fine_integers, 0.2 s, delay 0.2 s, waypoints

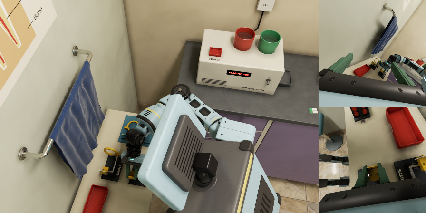R 462 -28 69, -10 58 -81, 99 17 0, 27. L 422 435 338, 65 -76 -7, -71 -64 29, 110. Base. Camera 114 406 1426, 23 -52 -82, -93 -37 -2
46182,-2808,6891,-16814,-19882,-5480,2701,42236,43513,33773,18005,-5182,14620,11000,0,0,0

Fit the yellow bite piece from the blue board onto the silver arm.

46182,-2808,6091,-16928,-19918,-5367,63,42238,43511,33775,18005,-5183,14620,11000,-19,19,0
